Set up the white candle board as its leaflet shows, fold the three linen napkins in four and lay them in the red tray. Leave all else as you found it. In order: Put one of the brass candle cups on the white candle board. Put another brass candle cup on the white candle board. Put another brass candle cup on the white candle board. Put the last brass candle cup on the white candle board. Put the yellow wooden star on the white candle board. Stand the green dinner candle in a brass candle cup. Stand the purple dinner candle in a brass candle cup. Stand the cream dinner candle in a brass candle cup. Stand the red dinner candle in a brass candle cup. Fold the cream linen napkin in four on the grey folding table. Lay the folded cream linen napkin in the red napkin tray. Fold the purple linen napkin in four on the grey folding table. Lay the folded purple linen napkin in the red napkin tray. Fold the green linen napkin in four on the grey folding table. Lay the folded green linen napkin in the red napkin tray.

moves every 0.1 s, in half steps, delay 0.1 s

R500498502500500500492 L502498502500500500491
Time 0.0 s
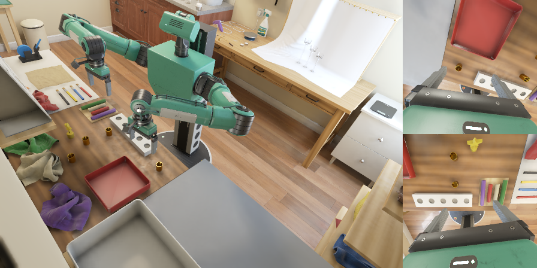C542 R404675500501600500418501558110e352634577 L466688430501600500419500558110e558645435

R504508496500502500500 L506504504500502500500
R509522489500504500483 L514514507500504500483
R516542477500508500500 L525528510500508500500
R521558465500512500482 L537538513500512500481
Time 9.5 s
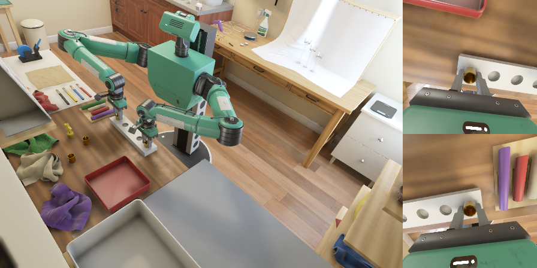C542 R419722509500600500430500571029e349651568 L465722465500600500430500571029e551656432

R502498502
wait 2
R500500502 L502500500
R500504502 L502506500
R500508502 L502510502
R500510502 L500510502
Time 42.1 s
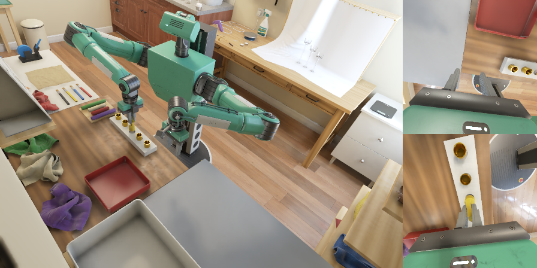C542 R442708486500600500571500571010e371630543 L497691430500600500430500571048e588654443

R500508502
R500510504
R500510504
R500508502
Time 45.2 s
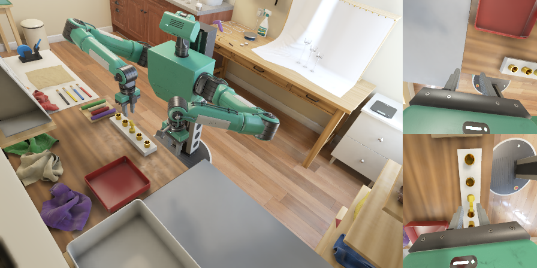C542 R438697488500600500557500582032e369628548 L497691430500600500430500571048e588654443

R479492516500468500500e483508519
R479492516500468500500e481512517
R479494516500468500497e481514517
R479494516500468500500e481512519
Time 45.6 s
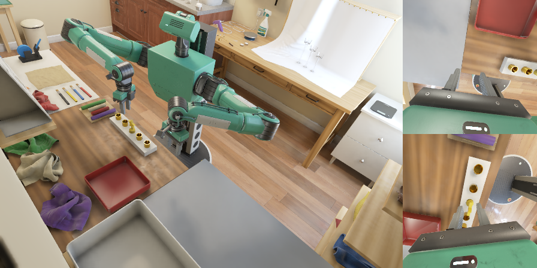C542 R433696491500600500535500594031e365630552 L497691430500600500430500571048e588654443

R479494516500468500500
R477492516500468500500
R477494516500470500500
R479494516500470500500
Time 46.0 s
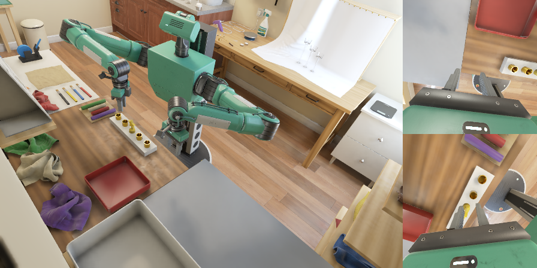C542 R429695494500600500511500599029e360633557 L497691430500600500430500571048e588654443

R479492516502468500500
R479492516502468500500
R479494516500468500500
R479494516500468500500e486508521
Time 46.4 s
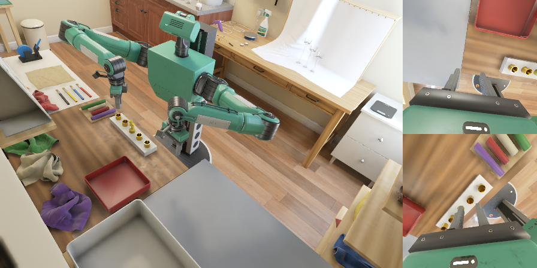C542 R424693497500600500486499599029e357636561 L497691430500600500430500571048e588654443

R479492516500470500500
R481492515500472500500
R483496513500476500500
R487496511500484500500
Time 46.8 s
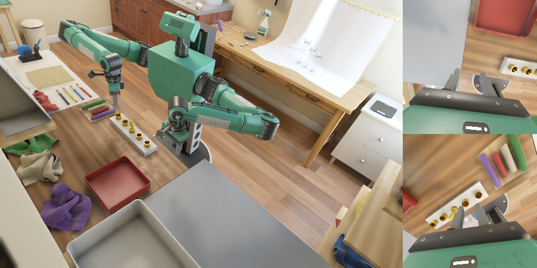C542 R419692500500600500464500593029e354638566 L497691431500600500430500571048e588654443

R493496508500490500500
R498498504500494500500
hold
hold
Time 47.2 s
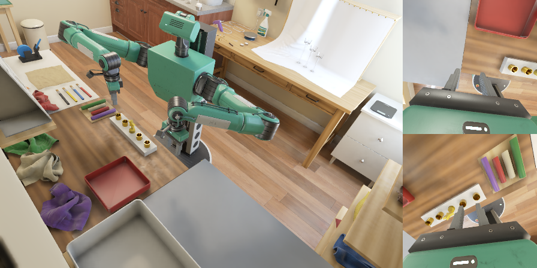C542 R418692501500600500458500591029e353639567 L497691430500600500430500571048e588654443

B500501500
B497507496
B493519489
B489533481
B486544476
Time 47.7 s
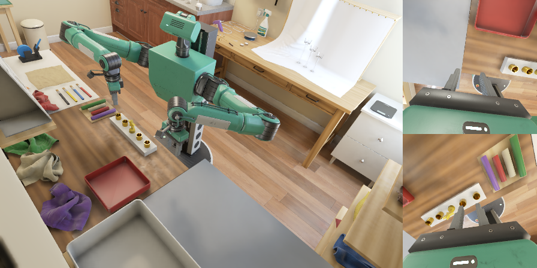C542 R420692502500600500459500591029e356639569 L497691430500600500431500572048e589654441

B483552472
B482556469
B482556469
B484551472
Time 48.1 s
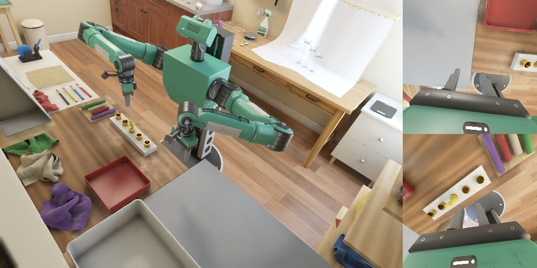C542 R436692501500600500467500594029e378639574 L508691423500600500437500578048e599654426

B486543476
B489532481
B493520488
hold
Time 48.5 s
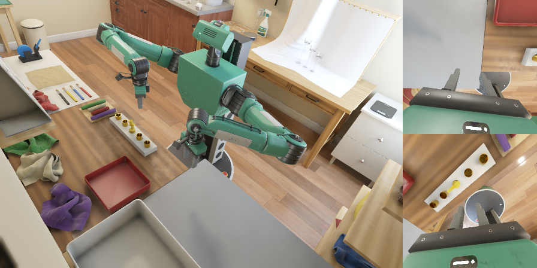C542 R450692500500600501474499597029e397639577 L516691417500600500443500582048e606654413

hold
R485504513498496504500 B500500500
R474506524495492510500
R461508535493490514500
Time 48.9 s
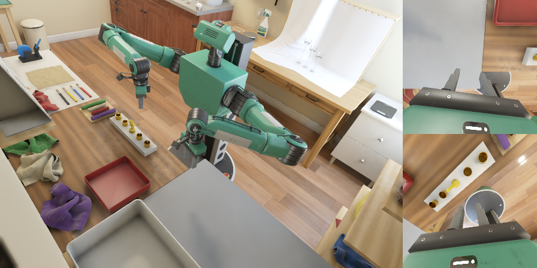C542 R449693501499600500474500597029e398640579 L515691416500600500444500583048e607654412

R445512544489486517500
R434516551489484519500e488520583
R432518553489484519500e491522590
R434516551489484519500
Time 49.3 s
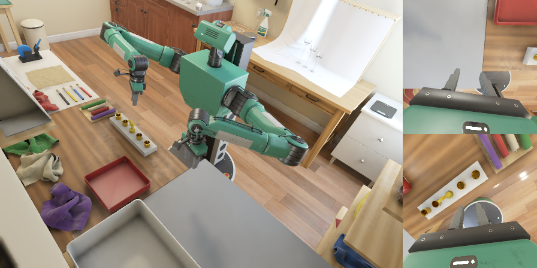C542 R438696510487599492464503593029e396643593 L516691416500600500444500583048e607654412

R436516551489484519500
R434516551488484521500
R434516553488484521500
R434514553489484519500
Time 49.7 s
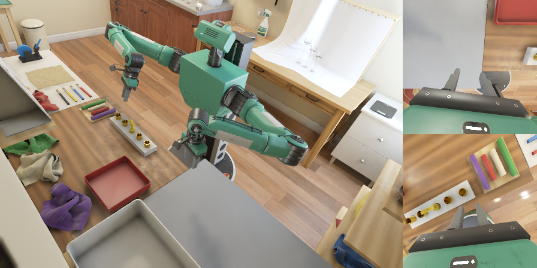C542 R423699521474594480452505588029e396651615 L516691416500600500444500583048e607654412

R436514551489484519500
R436514549488484521500
R436514549488484521500
R436516549488484521500
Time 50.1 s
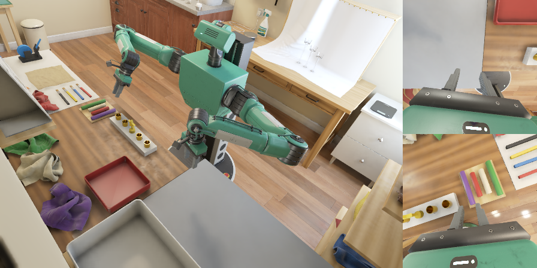C542 R408703532463587468441504580029e402662639 L516691416500600500444500583048e607654412

R438520548489484519500
R445530542491488515500
R451542536493492512500
R464548527
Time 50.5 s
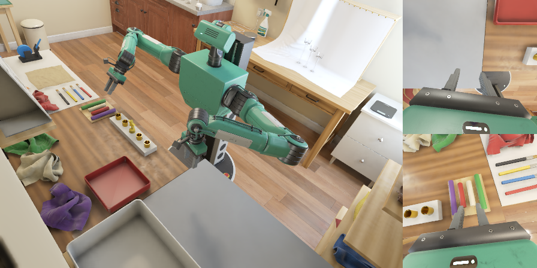C542 R394708543456579457432501573029e415672659 L516691416500600500444500583048e607654412

R477548518
R487538511
R493524508
R498512506
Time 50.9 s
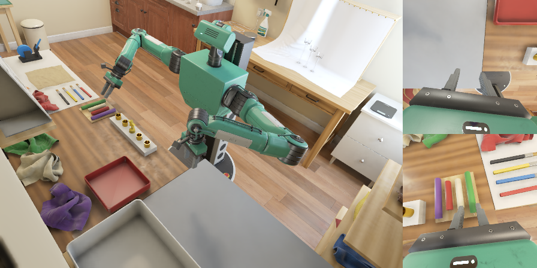C542 R388719547454577455430500572029e420675665 L516691416500600500444500583048e607654412

hold
hold
hold
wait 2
R502498498
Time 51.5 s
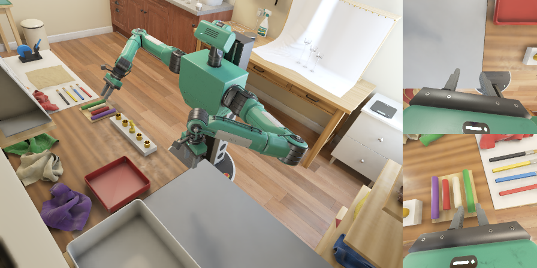C542 R388721548454577455430500572029e420675666 L516691416500600500444500583048e607654412

hold
hold
R502498500
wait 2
R502500500
R500504502500498502500
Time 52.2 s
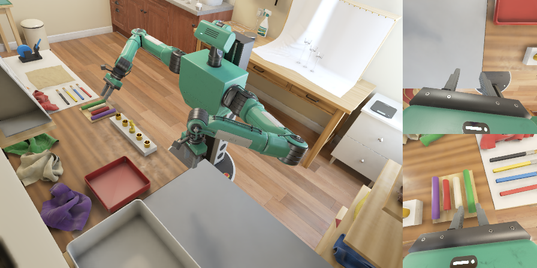C542 R388721548454577455430500572029e420675665 L516691416500600500444500583048e607654412

R498506502
R498508502
R498510500
R498510500
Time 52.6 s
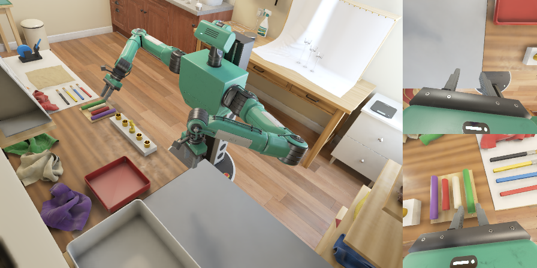C542 R387722548454577455430500571029e420675665 L516691416500600500444500583048e607654412

R498508500500498500500
R498508500
R498508500
R500510500
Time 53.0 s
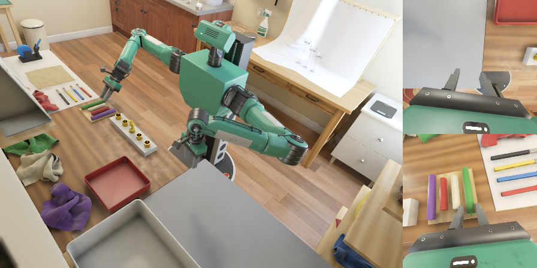C542 R386725548455577455429500571029e420675665 L516691416500600500444500583048e607654412

R500510498
R498508498
R498506498
R500504500
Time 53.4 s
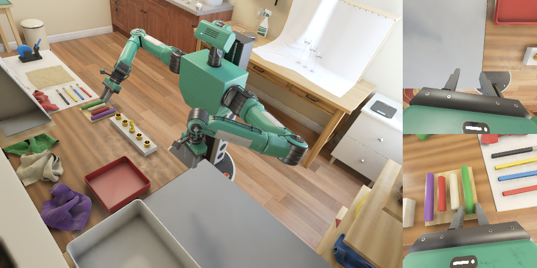C542 R386727547455577455429500571029e419675664 L516691416500600500444500583048e607654412

hold
hold
R502498502500500500492
hold
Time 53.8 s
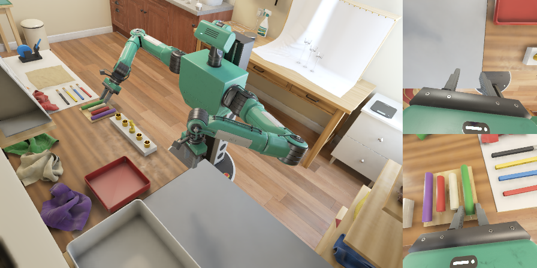C542 R386728547455577455429500571029e419675664 L516691416500600500444500583048e607654412

hold
R502498500500500500492
hold
hold
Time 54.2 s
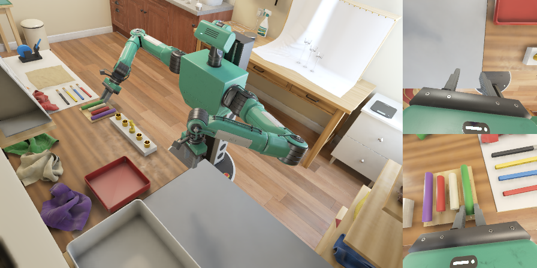C542 R386728547455577455429500571020e419675664 L516691416500600500444500583048e607654412

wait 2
R500480500
R500460500
R502440498
R503426492
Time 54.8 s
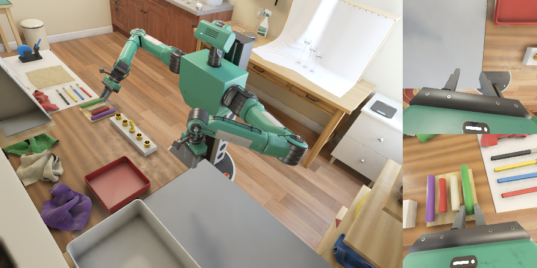C542 R385724547455577455429500570020e419675664 L516691416500600500444500583048e607654412

R507430484504502494500
R510440477511504487500
R512454467517506481500e449464432
R517462463520506477500
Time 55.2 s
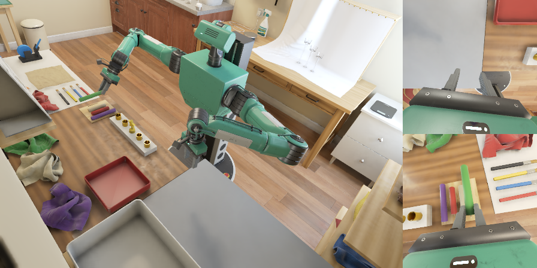C542 R387709543458581458430501572020e414672659 L516691416500600500444500583048e607654412

R521462461520506477500
R523468462520506477500
R521468461520508475500
R521466459520508475500
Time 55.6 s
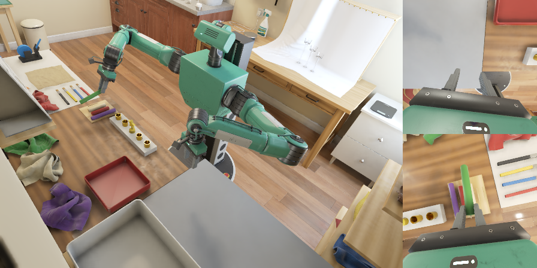C542 R391702535472592473434502575020e403663642 L516691416500600500444500583048e607654412

R521464459520506477500
R523466460520506477500
R525468460518508475500e484462419
R527468458518506475500
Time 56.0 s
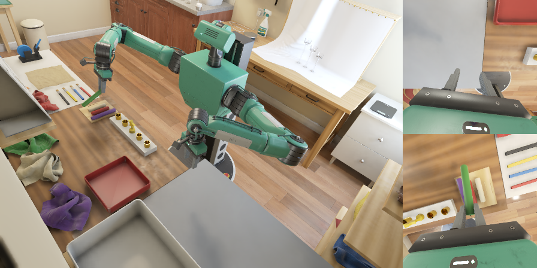C542 R396694524492599491439502579020e397652619 L516691416500600500444500583048e607654412

R529470460520506477500
R531472458520506477500
R533472456520506475500
R538472453518508475500
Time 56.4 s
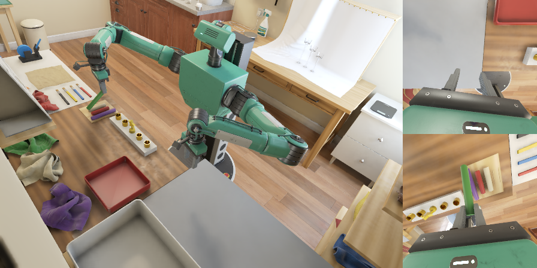C542 R401688516508600504443501582020e395648606 L516691416500600500444500583048e607654412

R542474445516508475500e505484412
R549472439516506473500e509486408
R555472436514506473500e511494407
R559476436514506473500e515498411
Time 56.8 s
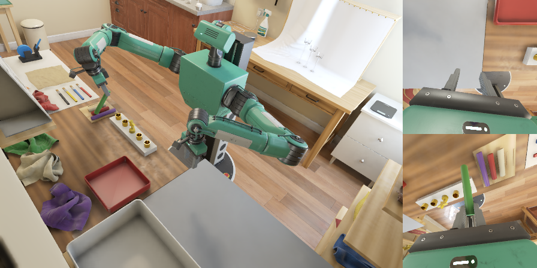C542 R411682503529594517448501585020e396644586 L516691416500600500444500583048e607654412

R561480436514506473500e517504409
R563484436514506473500e519512411
R563484436514506475500e525510412
R563484436514508475500e526516414
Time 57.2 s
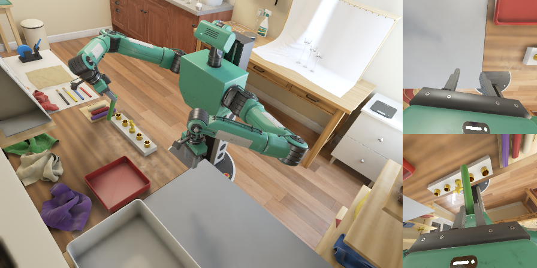C542 R424678488548584525452501588020e400644567 L516691416500600500444500583048e607654412

R563482436514508473500e528522416
R564486445514506473500e530522424
R571496467509504481500e520518453
R575508494505504488500e503514484
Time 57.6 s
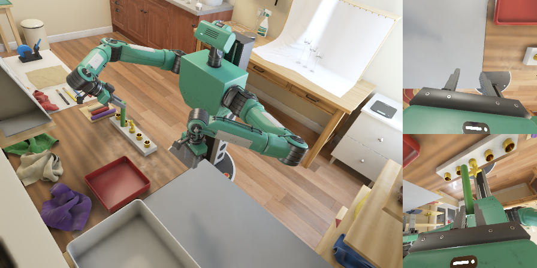C542 R438675474565569531457500590020e406648550 L516691416500600500444500583048e607654412

R563518515502502494500
R546526524
R525530516
R506524506
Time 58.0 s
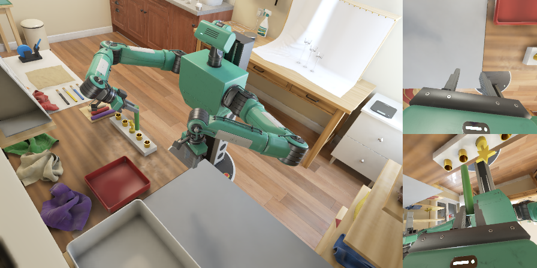C542 R452679474569564532458500591020e405650550 L516691416500600500444500583048e607654412

R500514504
hold
hold
hold
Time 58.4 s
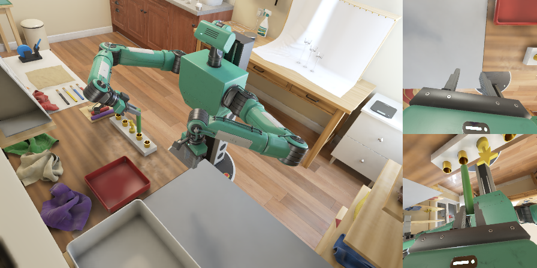C542 R453682475570564532458500591020e404652550 L516691416500600500444500583048e607654412

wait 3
R498498504
hold
R500498504
hold
hold
R500500504
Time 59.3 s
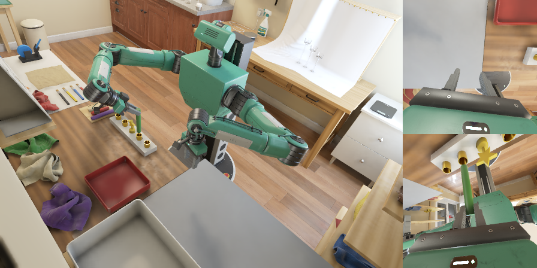C542 R453682475569564532458500591020e404652550 L516691416500600500444500583048e607654412

R500504504
R502508504
R502510504
R502510504
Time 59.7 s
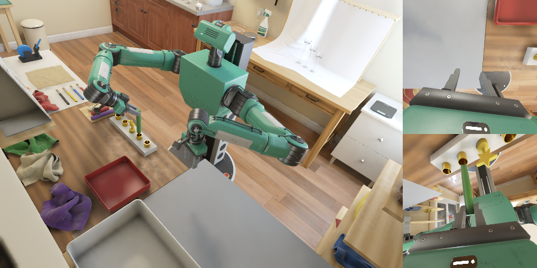C542 R453684475569564532458500591020e404653550 L516691416500600500444500583048e607654412

R500508502
R500508502
R500510502
R500510504
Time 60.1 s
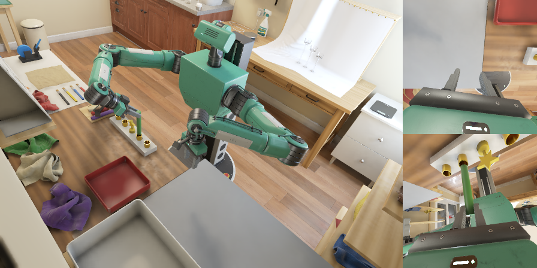C542 R453686475569564532458500591020e404654550 L516691416500600500444500583048e607654412

R500508504e502498496
R500508502
R500508502
R500510504
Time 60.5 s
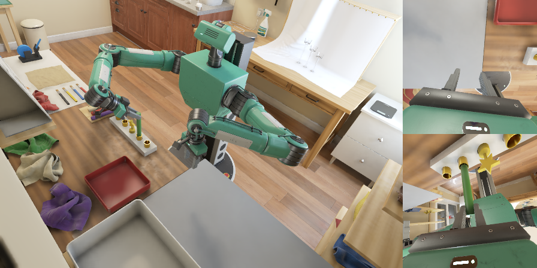C542 R453689475569564532458500591020e403655551 L516691416500600500444500583048e607654412

R500510504
R500498504
hold
hold
